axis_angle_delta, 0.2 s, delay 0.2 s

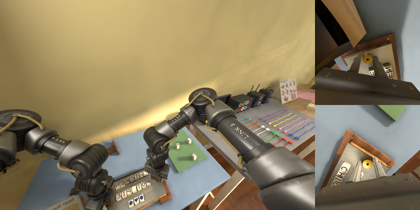R 392 -65 56, 0 0 -100, -52 -86 0, 33. L 339 174 56, -1 3 -100, 94 -34 -2, 33. Base. Camera 138 -17 668, 83 -16 -54, -19 -98 0

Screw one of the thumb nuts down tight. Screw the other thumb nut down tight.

right position: 0.0 0.0 0.0; rotation: 0.00 0.00 1.00 55.4
left position: 0.0 0.0 -0.1; rotation: 0.00 -0.03 1.00 55.6
base: 0.0 0.0 0.0
